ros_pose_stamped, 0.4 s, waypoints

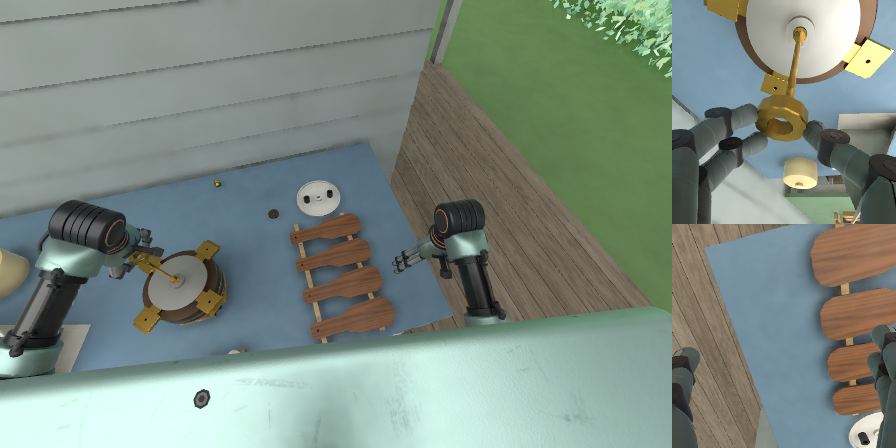R 358 -270 247, 0 0 -100, 0 100 0, 126, tips 0 -75 146, 12 74 147, -12 74 147. L 417 445 336, 21 35 -91, -95 29 -11, 29, tips 0 23 144, 12 -27 146, -12 -20 145. Base. Camera 119 -6 917, 50 -5 -87, -10 -99 0
right_pose: {position: {x: 0.3577, y: -0.2700, z: 0.2466}, orientation: {x: 0.000, y: -1.000, z: 0.000, w: 0.001}}
right_gripper: {position: 0.1261}
right_thumb: {thumb_x: 0.0000, thumb_y: -0.0749, thumb_z: 0.1456}
right_index: {index_x: 0.0115, index_y: 0.0736, index_z: 0.1467}
right_middle: {middle_x: -0.0115, middle_y: 0.0736, middle_z: 0.1467}
left_pose: {position: {x: 0.4168, y: 0.4446, z: 0.3356}, orientation: {x: -0.591, y: 0.779, z: 0.076, w: 0.193}}
left_gripper: {position: 0.0295}
left_thumb: {thumb_x: 0.0000, thumb_y: 0.0230, thumb_z: 0.1443}
left_index: {index_x: 0.0115, index_y: -0.0272, index_z: 0.1465}
left_middle: {middle_x: -0.0115, middle_y: -0.0200, middle_z: 0.1454}
base: {forward: 0.0000, left: 0.0000, turn_left: 0.000}

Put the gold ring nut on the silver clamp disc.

right_pose: {position: {x: 0.3580, y: -0.2703, z: 0.2465}, orientation: {x: 0.000, y: -1.000, z: 0.000, w: 0.001}}
left_pose: {position: {x: 0.4122, y: 0.4438, z: 0.2234}, orientation: {x: -0.596, y: 0.774, z: 0.061, w: 0.205}}
left_gripper: {position: 0.0146}
left_thumb: {thumb_x: 0.0000, thumb_y: -0.0030, thumb_z: 0.1333}
left_index: {index_x: 0.0115, index_y: 0.0026, index_z: 0.1356}
left_middle: {middle_x: -0.0115, middle_y: 0.0010, middle_z: 0.1354}
base: {forward: 0.0001, left: 0.0000, turn_left: 0.000}
